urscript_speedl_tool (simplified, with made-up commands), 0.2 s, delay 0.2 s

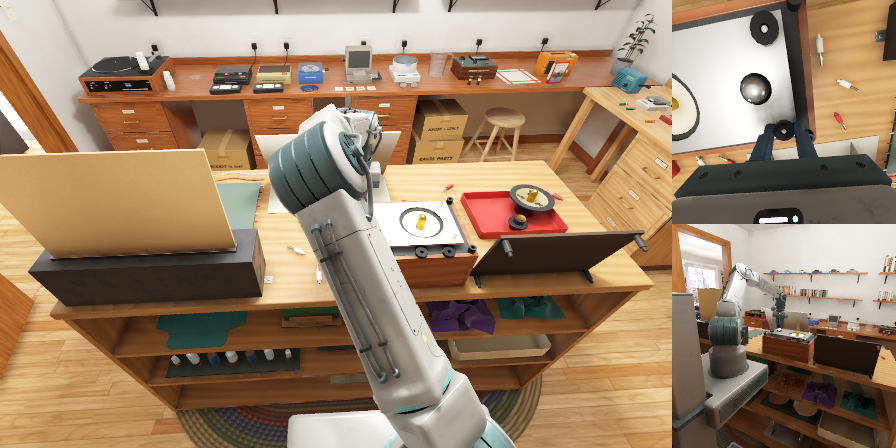R 50 569 645, 0 100 1, -100 0 2, 28. Base. Head -3 45. Camera 736, 0 71 71, 100 0 0

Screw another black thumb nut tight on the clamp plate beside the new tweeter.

speedl(in_tool([0.000, 0.000, 0.000, 0.00, 0.00, 0.00]), a=5)
rq_move(157)
set_base([0.000, 0.000, 0.00])
set_head([0.00, 0.00])
